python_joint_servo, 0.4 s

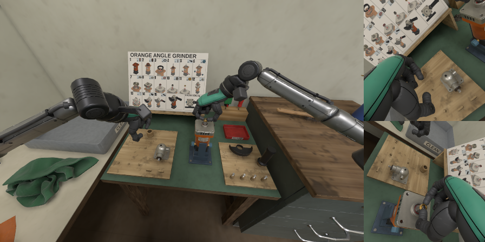R joints 81 44 -62 98 91 -74 -21, 523 -91 210, -1 -3 -100, 35 94 -3, 2, tips 18 34 106, 19 58 108, 7 45 64, -10 43 57, -22 42 52. L joints 67 57 -52 130 56 -84 48, 463 136 202, 0 0 -100, -96 27 0, 15, tips 17 -26 106, 17 -69 107, 6 -44 74, -10 -40 66, -21 -39 59. Torso joints 227. Base. Head 0 31. Camera 154 0 517, 77 0 -64, 0 -100 0
right.servo_j([1.408, 0.775, -1.078, 1.709, 1.593, -1.287, -0.358])
right.gripper.move(0.002)
right.move_thumb(0.018, 0.034, 0.106)
right.move_index(0.019, 0.058, 0.108)
right.move_middle(0.007, 0.045, 0.064)
right.move_ring(-0.010, 0.043, 0.057)
right.move_little(-0.022, 0.042, 0.052)
left.servo_j([1.170, 0.994, -0.915, 2.267, 0.972, -1.462, 0.835])
left.gripper.move(0.015)
left.move_thumb(0.017, -0.026, 0.106)
left.move_index(0.017, -0.069, 0.107)
left.move_middle(0.006, -0.044, 0.074)
left.move_ring(-0.010, -0.040, 0.066)
left.move_little(-0.021, -0.039, 0.059)
torso.move(0.227)
base.move(0.000, 0.000, 0.000)
head.move(0.000, 0.549)

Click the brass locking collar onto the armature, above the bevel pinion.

right.servo_j([1.402, 0.774, -1.080, 1.707, 1.588, -1.281, -0.361])
right.gripper.move(0.000)
right.move_thumb(0.019, 0.038, 0.104)
right.move_index(0.019, 0.054, 0.106)
right.move_ring(-0.010, 0.042, 0.058)
right.move_little(-0.022, 0.041, 0.052)
left.gripper.move(0.016)
left.move_thumb(0.017, -0.025, 0.106)
